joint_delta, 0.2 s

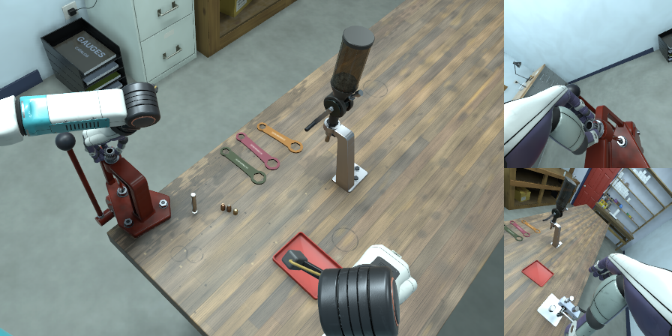R joints 128 49 -78 92 -92 99 -137, 521 -232 437, 0 0 -100, 100 0 0, 93, tips 15 -10 122, 21 103 119, 4 105 123, -13 105 119, -28 101 98. L joints 129 48 -127 86 95 -115 148, 503 403 205, 0 0 -100, 53 -85 0, 18, tips 16 -30 122, 21 -62 123, 5 -64 123, -12 -59 119, -28 -61 108. Torso joints 382. Camera 205 -257 1085, 46 36 -81, 68 -73 6

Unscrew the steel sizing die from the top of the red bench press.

R500501500502500500501500 L505506502512495503498486t500495499i500502500m500501500r500500500l501500500
